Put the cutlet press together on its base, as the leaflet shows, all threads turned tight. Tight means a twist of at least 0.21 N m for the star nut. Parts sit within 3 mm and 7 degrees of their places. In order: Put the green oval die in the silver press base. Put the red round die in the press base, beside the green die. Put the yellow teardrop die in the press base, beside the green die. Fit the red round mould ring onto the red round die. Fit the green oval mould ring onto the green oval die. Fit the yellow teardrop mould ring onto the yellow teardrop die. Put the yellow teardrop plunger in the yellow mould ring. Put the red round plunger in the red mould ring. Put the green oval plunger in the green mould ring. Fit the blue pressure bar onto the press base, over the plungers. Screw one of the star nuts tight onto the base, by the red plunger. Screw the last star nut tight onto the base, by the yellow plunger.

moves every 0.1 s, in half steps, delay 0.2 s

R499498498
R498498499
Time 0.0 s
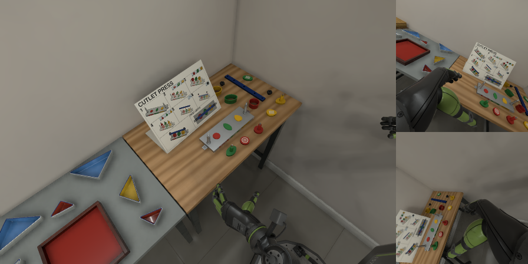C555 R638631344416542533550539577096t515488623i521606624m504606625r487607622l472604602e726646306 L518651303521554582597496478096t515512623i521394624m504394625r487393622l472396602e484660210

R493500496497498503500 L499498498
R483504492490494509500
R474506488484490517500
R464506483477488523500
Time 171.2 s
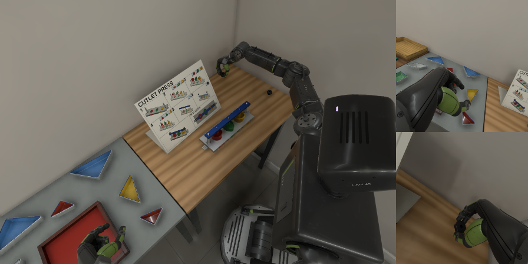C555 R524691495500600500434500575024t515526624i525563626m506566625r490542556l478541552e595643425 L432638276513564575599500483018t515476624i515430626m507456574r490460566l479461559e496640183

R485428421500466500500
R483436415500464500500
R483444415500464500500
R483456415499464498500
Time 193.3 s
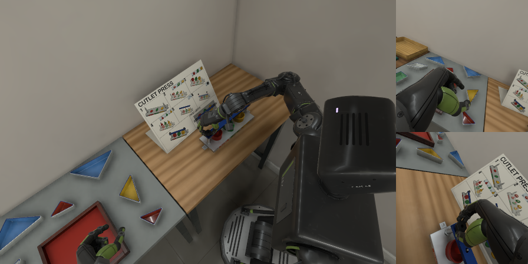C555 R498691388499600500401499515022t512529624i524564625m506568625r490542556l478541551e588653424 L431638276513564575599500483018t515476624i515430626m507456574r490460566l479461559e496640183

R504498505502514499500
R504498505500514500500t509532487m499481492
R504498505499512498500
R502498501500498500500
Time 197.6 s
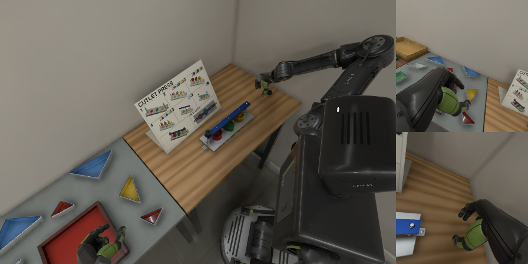C555 R574689456500600500480500598045t515517624i524577625m506577625r490540566l479540559e635601397 L432638276513564575599500483018t515476624i515430626m507456574r490460566l479461559e496640183

R569548562500530500500
R560558554500526500500
R539556535502518499500
R519544516501508498500
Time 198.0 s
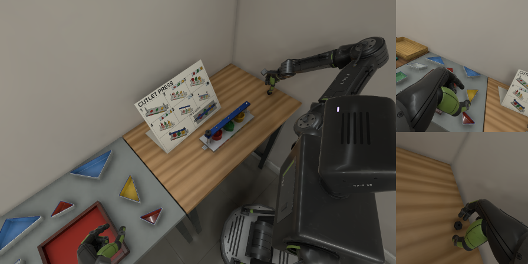C555 R590698470500600499503501600045t515517624i524577625m506577625r490540566l479540559e634605401 L432638276513564575599500483018t515476624i515430626m507456574r490460566l479461559e496640183

R505524503
hold
hold
R499496498
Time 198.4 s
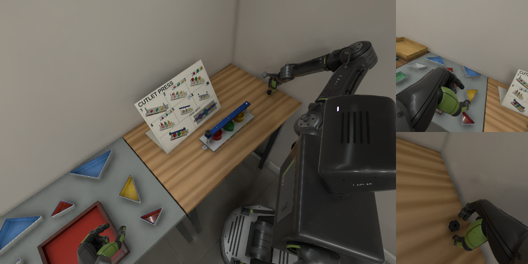C555 R596708475501600500511500599045t515517624i524577625m506577625r490540566l479540559e632611405 L432638276513565575599500483018t515476624i515430626m507456574r490460566l479461559e496640183

hold
Re515516494
Re526530489
Re528534488
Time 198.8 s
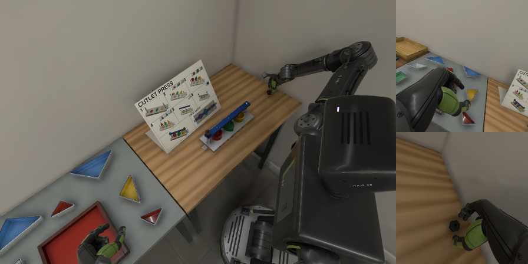C555 R596708475501600500511500599045t515517624i524577625m506577625r490540566l479540559e632611405 L432638276513564575599500483018t515476624i515430626m507456574r490460566l479461559e496640183

Re524534489
R500496500e522536490
Re524538487
Re522540488
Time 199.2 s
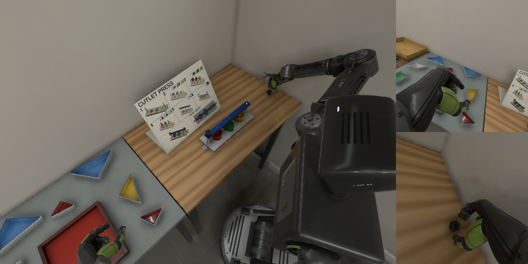C555 R596708475501600500511500599045t515517624i524577625m506577625r490540566l479540559e637618403 L432638276513564575599500483018t515476624i515430626m507456574r490460566l479461559e496640183

Re521542486
R500498500e516544489
Re514546490
R500496500502500501500e515548488
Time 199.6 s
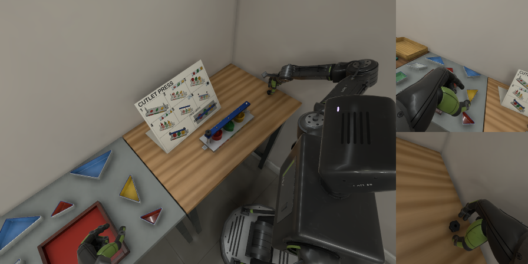C555 R596708475501600500511500599045t515517624i524577625m506577625r490540566l479540559e642627400 L432638276513564575599500483018t515476624i515430626m507456574r490460566l479461559e496640183

Re511546487
R499498498
hold
hold
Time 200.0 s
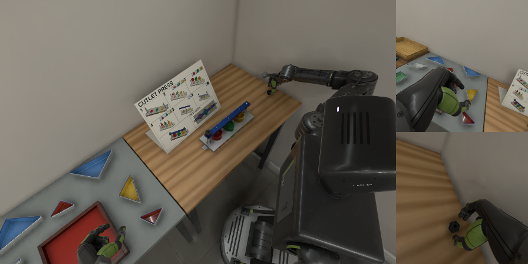C555 R596708475500600500511500599045t515517624i524577625m506577625r490540566l479540559e645637398 L432638276513565575599500483018t515476624i515430626m507456574r490460566l479461559e496640183

hold
R496506501
R495514504
R495518504
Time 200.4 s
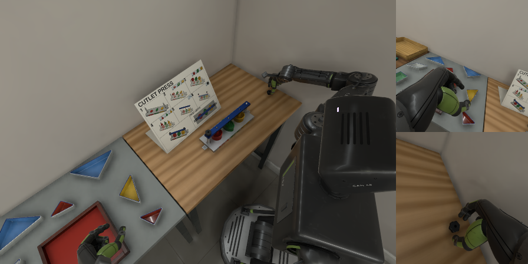C555 R596708475500600500511500599045t515517624i524577625m506577625r490540566l479540559e645638397 L432638276513564575599500483018t515476624i515430626m507456574r490460566l479461559e496640183

R498518501
R499514498
R499510498e497510503
hold
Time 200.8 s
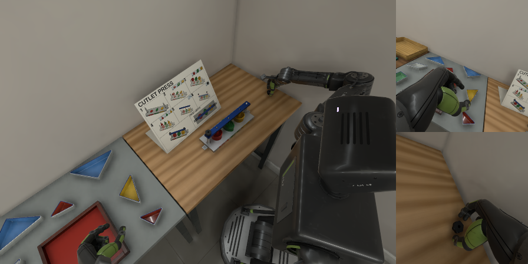C555 R595712476500600500511500599045t515517624i524577625m506577625r490540566l479540559e644638399 L432638276513564575599500483018t515476624i515430626m507456574r490460566l479461559e496640183

hold
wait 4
R499496498
hold
R499498498
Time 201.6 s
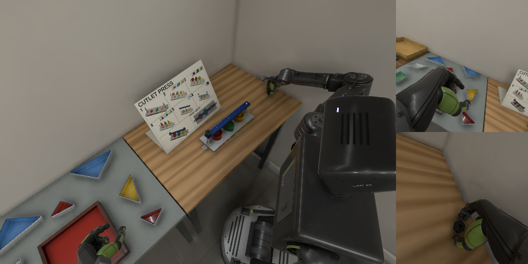C555 R595714476500600500511500599045t515517624i524577625m506577625r490540566l479540559e644640399 L432638276513564575599500483018t515476624i515430626m507456574r490460566l479461559e496641183

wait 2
Rt500504500i500496500m500495500
hold
Rt500504500i500496500m500495500
Rt500503500i500496500m500495500
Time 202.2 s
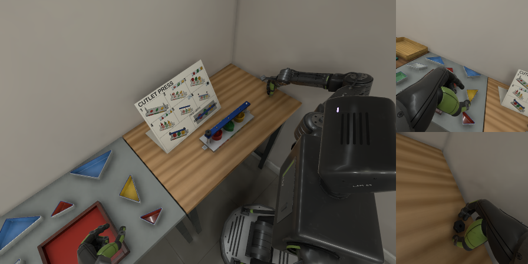C555 R595713476500600500511500599044t515517624i524576625m506576625r490540566l479540559e644639399 L432638276513564575599500483018t515476624i515430626m507456574r490460566l479461559e496641183

Rt500503500i500496500m500495500
R499498498t500503500i500496500m500495500
Rt500503500i500496500m500495500
Rt499503500i500496500m500495500
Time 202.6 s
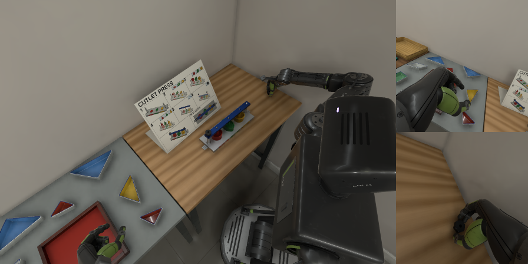C555 R595713476500600500511500599033t515522624i524571625m506569625r490540566l479540559e644640399 L432638276513564575599500483018t515476624i515430626m507456574r490460566l479461559e496641183

Rt499503500i500496500m500495500
Rt500499500i500496500m500500499
Rt500499500i500496500m500501499
Ri500498500
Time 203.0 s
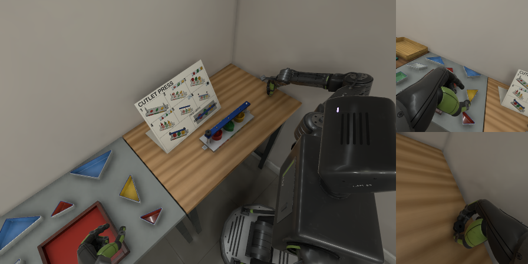C555 R595713476500600500511500599027t515523624i524566625m506565626r490540566l479540559e644640399 L432638276513564575599500483018t515476624i515430626m507456574r490460566l479461559e496641183

Rt500506499i499500499m500496499
Rt501511498i499499499m500494499r500500497l500500498
Rt501508499i499500500m500496500
Ri500498500m500496499r500500497l501500497
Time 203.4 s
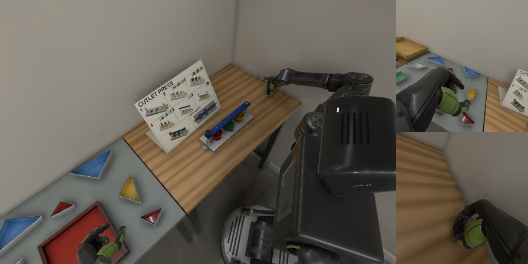C555 R595713476500600500511500599027t515522624i524564625m506565625r490540566l479540559e644639399 L432638276513564575599500483018t515476624i515430626m507456574r490460566l479461559e496641183

Rt500507499i500497500r500500497
Ri500496499m500495498r500500497l501501498
Rr500500497l500500498
R499494498t500508498r500500497l500500498
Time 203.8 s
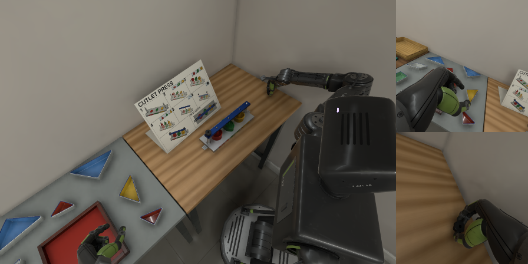C555 R595713476500600500511500599025t515524624i524565625m506564625r490540562l479540556e644639399 L432638276513564575599500483018t515476624i515430626m507456574r490460566l479461559e496641183

R499472498500498500500
R496446495500494500500r500501498l500501498
R486426485500484500500l500501498
R475422476500472500500m499495498r500501498e519484478
